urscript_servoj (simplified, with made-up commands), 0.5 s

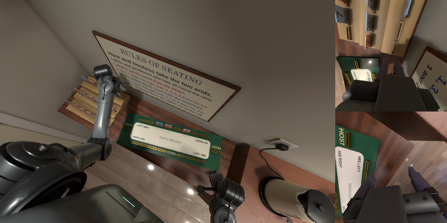R joints -28 13 -17 132 16 -102 49, 252 -204 935, 0 0 -100, -69 -73 0, 94. L joints 4 10 30 98 21 -108 48, 381 516 946, 0 0 -100, 99 16 0, 20. Torso joints 564. Base. Camera 207 31 1672, 31 20 -93, 55 -84 0
right: servoj([-0.4823, 0.2324, -0.2962, 2.3067, 0.2710, -1.7873, 0.8604])
right: rq_move(0)
left: servoj([0.0750, 0.1700, 0.5297, 1.7150, 0.3604, -1.8899, 0.8420])
left: rq_move(201)
set_torso([0.564])
set_base([0.000, 0.000, 0.0000])

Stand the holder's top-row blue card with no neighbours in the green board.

right: servoj([-0.4822, 0.2332, -0.2960, 2.3067, 0.2708, -1.7881, 0.8608])
left: servoj([0.2340, 0.3166, 0.7321, 1.4172, 0.2776, -1.8145, 0.6294])
